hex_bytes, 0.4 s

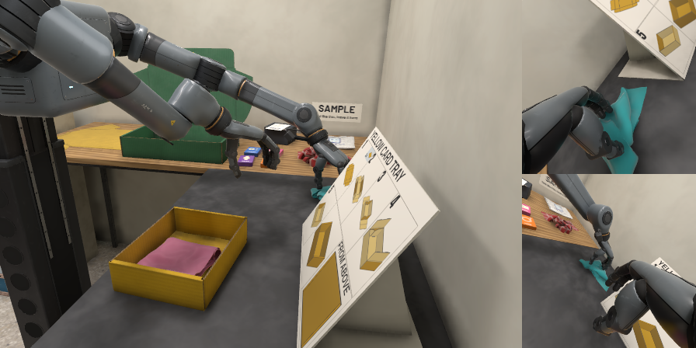R -17 284 799, 19 98 8, 90 -21 39, 62, tips 17 8 124, 27 86 125, 6 86 125, -16 87 121. L 206 397 941, 2 100 -3, -78 4 62, 57, tips 17 -10 124, 27 -84 125, 6 -83 125, -16 -83 121. Base. Camera 444, 0 35 93, 100 -1 0

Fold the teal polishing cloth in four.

8008008008008008005AF8008008008008008008008008008008008008077F88C37E37FA80367F800800800800800800800800800800800800800800800
